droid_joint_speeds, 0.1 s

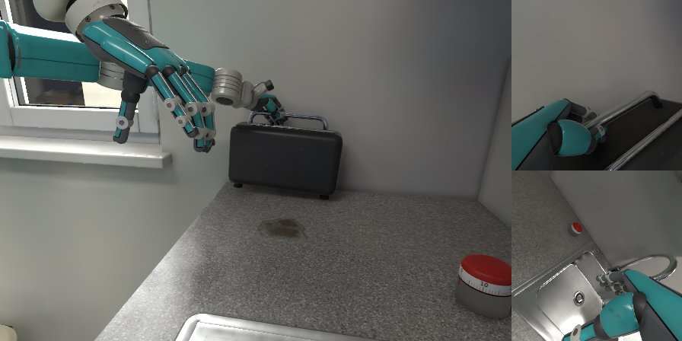R joints 110 13 -96 93 -109 81 -97, 388 32 243, 0 0 -100, 100 0 0, 63, tips 10 -8 81, 14 69 82, 3 70 83, -8 70 80, -19 69 68. L joints 86 63 -103 40 38 -27 113, 433 540 183, 64 18 -75, -11 -94 -32, 0, tips 11 -34 79, 13 -38 82, 3 -27 81, -7 -28 79, -18 -31 71. Torso joints 479. Camera 515 -217 300, -18 94 -30, 98 19 1

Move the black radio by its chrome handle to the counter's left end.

[0.00, -0.01, 0.00, -0.01, 0.00, 0.00, 0.00, 0.00, 0.000, 0.000, 0.000, 0.000, 0.000, 0.000, 0.000, 0.000, 0.000, 0.000, 0.000, 0.000, 0.000, 0.000, 0.000, -0.10, 0.03, 0.03, 0.11, -0.22, -0.03, 0.26, 0.99, 0.000, 0.000, 0.000, 0.000, 0.000, 0.000, 0.000, 0.000, 0.000, 0.000, 0.000, 0.000, 0.000, 0.000, 0.000, 0.000]
